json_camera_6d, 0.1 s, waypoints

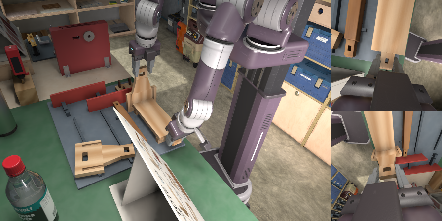R -84 -146 916, -15 64 75, -85 31 -43, 46. L 30 96 857, -25 47 85, 86 -30 42, 35. Camera 656, 4 -77 -63
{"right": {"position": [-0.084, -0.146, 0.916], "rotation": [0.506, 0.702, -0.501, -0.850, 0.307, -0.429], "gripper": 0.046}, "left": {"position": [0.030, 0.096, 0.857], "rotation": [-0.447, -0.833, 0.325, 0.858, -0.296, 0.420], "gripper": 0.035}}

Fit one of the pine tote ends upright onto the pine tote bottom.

{"right": {"position": [-0.085, -0.143, 0.919], "rotation": [0.505, 0.699, -0.507, -0.851, 0.305, -0.427], "gripper": 0.037}, "left": {"position": [0.028, 0.096, 0.860], "rotation": [-0.442, -0.832, 0.337, 0.863, -0.291, 0.413], "gripper": 0.024}}
